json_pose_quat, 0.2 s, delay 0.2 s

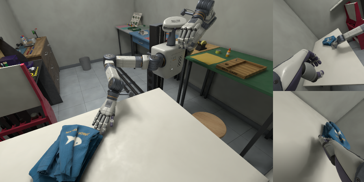R 274 -753 786, 4 -20 -98, 56 -81 19, 29, tips 56 104 74, 26 141 100, 3 155 100, -18 144 98, -40 123 85. L 369 -306 1143, 5 -25 -97, -13 96 -25, 22, tips 15 -28 124, 21 -66 125, 4 -65 125, -13 -67 121, -28 -68 109. Base. Camera 777 -917 1362, -66 48 -58, 61 79 -5
{"right": {"position": [0.274, -0.753, 0.786], "rotation": [0.101, 0.950, 0.294, -0.011], "gripper": 0.029, "thumb": [0.056, 0.104, 0.074], "index": [0.026, 0.141, 0.100], "middle": [0.003, 0.155, 0.100], "ring": [-0.018, 0.144, 0.098], "little": [-0.040, 0.123, 0.085]}, "left": {"position": [0.369, -0.306, 1.143], "rotation": [0.016, -0.067, 0.990, -0.126], "gripper": 0.022, "thumb": [0.015, -0.028, 0.124], "index": [0.021, -0.066, 0.125], "middle": [0.004, -0.065, 0.125], "ring": [-0.013, -0.067, 0.121], "little": [-0.028, -0.068, 0.109]}, "base": [0.000, 0.000, 0.000]}

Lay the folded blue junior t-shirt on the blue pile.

{"right": {"position": [0.300, -0.712, 0.782], "rotation": [0.093, 0.954, 0.285, -0.012], "gripper": 0.014, "thumb": [0.055, 0.104, 0.074], "index": [0.026, 0.144, 0.096], "middle": [0.009, 0.147, 0.109], "ring": [-0.018, 0.145, 0.098]}, "left": {"position": [0.370, -0.306, 1.143], "gripper": 0.023, "thumb": [0.015, -0.027, 0.124], "index": [0.021, -0.066, 0.126], "middle": [0.004, -0.066, 0.125], "little": [-0.028, -0.067, 0.109]}}
